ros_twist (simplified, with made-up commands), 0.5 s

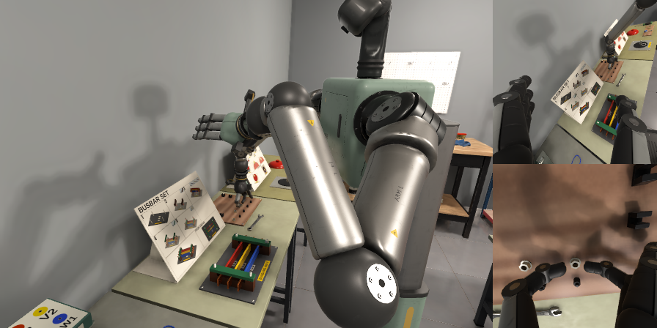R 389 -637 855, -1 -1 -100, -40 -92 1, 24, tips 0 -21 129, 23 102 130, 0 20 130, -23 100 132. L 434 46 1381, 37 -85 -37, -88 -21 -42, 126, tips 0 76 145, 23 -74 147, 0 -74 147, -23 -74 147. Base. Camera 395 782 1548, -2 -95 -31, -100 2 1

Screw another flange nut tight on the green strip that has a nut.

right_twist: {linear: {x: -0.001, y: 0.000, z: -0.014}, angular: {x: 0.00, y: 0.00, z: 0.00}}
right_gripper: {position: 0.024}
right_thumb: {thumb_x: 0.000, thumb_y: 0.000, thumb_z: 0.000}
right_index: {index_x: 0.000, index_y: 0.000, index_z: 0.000}
right_middle: {middle_x: 0.000, middle_y: 0.000, middle_z: 0.000}
right_ring: {ring_x: 0.000, ring_y: 0.000, ring_z: 0.000}
left_twist: {linear: {x: 0.000, y: 0.000, z: 0.000}, angular: {x: 0.00, y: 0.00, z: 0.00}}
left_gripper: {position: 0.126}
left_thumb: {thumb_x: 0.000, thumb_y: 0.000, thumb_z: 0.000}
left_index: {index_x: 0.000, index_y: 0.000, index_z: 0.000}
left_middle: {middle_x: 0.000, middle_y: 0.000, middle_z: 0.000}
left_ring: {ring_x: 0.000, ring_y: 0.000, ring_z: 0.000}
cmd_vel: {linear: {x: 0.000, y: 0.000}, angular: {z: 0.000}}
